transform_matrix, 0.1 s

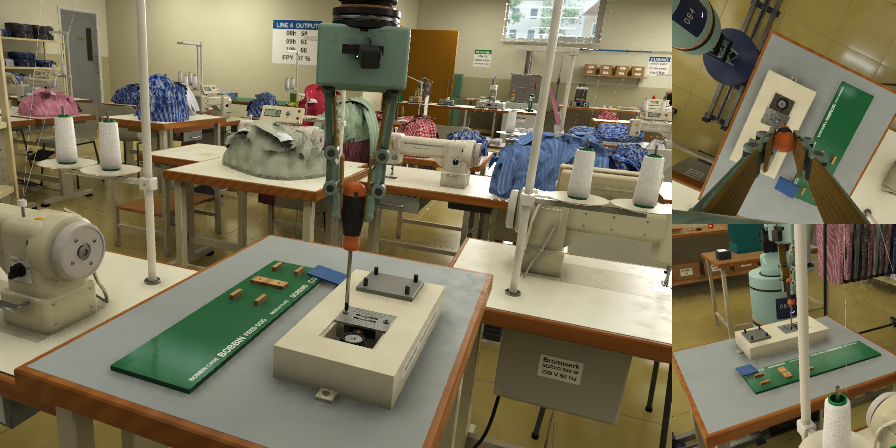R 630 -216 230, 0 0 -100, 95 30 0, 32. Base. Camera 377 505 417, 35 -90 -28, -93 -38 5
matrix: -0.297 0.955 0.001 0.630 0.955 0.297 0.000 -0.216 0.000 0.001 -1.000 0.230; gripper: 0.032
base: 0.000 0.000 0.000

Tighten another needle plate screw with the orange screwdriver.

matrix: -0.582 0.813 0.001 0.630 0.813 0.582 0.000 -0.217 0.000 0.001 -1.000 0.229; gripper: 0.000
